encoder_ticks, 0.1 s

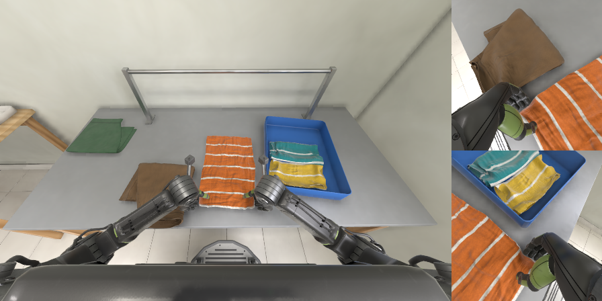R joints 13 28 -48 126 16 -109 146, 329 -102 47, 18 53 -83, 11 -85 -52, 39, tips 15 20 124, 21 74 125, 4 74 125, -12 75 121, -28 77 109. L joints 14 28 -50 126 17 -109 147, 328 99 47, 18 -53 -83, -12 -85 51, 39, tips 15 -20 124, 21 -74 125, 4 -74 125, -13 -75 122, -27 -77 109. Torso joints 471. Base. Head 0 52. Camera 96 0 653, 61 0 -79, 0 -100 0
2194,2362,1502,3484,2233,811,3707,39,15,20,124,21,74,125,4,74,125,-12,75,121,-28,77,109,2212,2366,1477,3483,2238,810,3722,39,15,-20,124,21,-74,125,4,-74,125,-13,-75,122,-27,-77,109,471,0,0,2048,2048,2640

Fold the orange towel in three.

2192,2366,1504,3486,2234,813,3705,40,15,19,124,21,74,125,4,74,125,-12,75,121,-28,77,109,2208,2372,1480,3486,2239,816,3721,39,15,-20,124,21,-74,125,4,-74,125,-13,-75,122,-27,-77,109,471,0,0,2048,2048,2640
